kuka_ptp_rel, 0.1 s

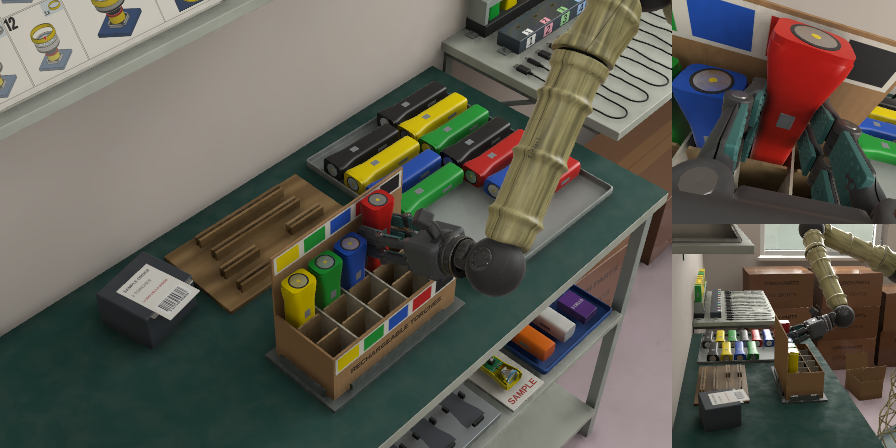R joints 117 25 43 113 -144 -86 134, 842 -173 963, 83 -45 -34, -49 -87 -4, 39. Torso joints 603. Base. Camera 600 983 2108, 19 -70 -69, -97 -26 -1

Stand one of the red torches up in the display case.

PTP_REL {A1 -0.57, A2 -0.51, A3 -0.33, A4 -0.39, A5 -0.04, A6 -0.17, A7 0.05}
GRIP(33.3)
